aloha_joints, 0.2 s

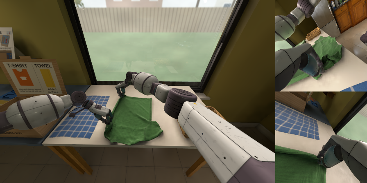R joints 105 1 -80 38 93 -52 -33, 953 158 31, 0 1 -100, 47 88 1, 0, tips 21 48 154, 31 64 155, 6 61 155. L joints 94 62 -81 101 120 -55 -69, 645 213 25, -1 -18 -98, 1 98 -18, 0, tips 20 -46 154, 26 -64 155, 6 -60 154. Torso joints 413. Base. Head 0 35. Camera 232 0 582, 82 0 -57, 0 -100 0
[1.647, 1.076, -1.411, 1.765, 2.097, -0.959, -1.199, 0.00, 0.020, -0.046, 0.154, 0.026, -0.064, 0.155, 0.006, -0.060, 0.154, 1.829, 0.025, -1.388, 0.668, 1.622, -0.905, -0.579, 0.00, 0.021, 0.048, 0.154, 0.031, 0.064, 0.155, 0.006, 0.061, 0.155, 0.413, 0.000, 0.000, 0.000, 0.000, 0.609]

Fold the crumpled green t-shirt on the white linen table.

[1.645, 1.075, -1.411, 1.764, 2.096, -0.958, -1.199, 0.00, 0.024, -0.075, 0.142, 0.028, -0.043, 0.146, 0.007, -0.052, 0.150, 1.829, 0.024, -1.388, 0.668, 1.621, -0.904, -0.579, 0.00, 0.024, 0.076, 0.142, 0.028, 0.045, 0.147, 0.007, 0.052, 0.150, 0.413, 0.000, 0.000, 0.000, -0.001, 0.609]
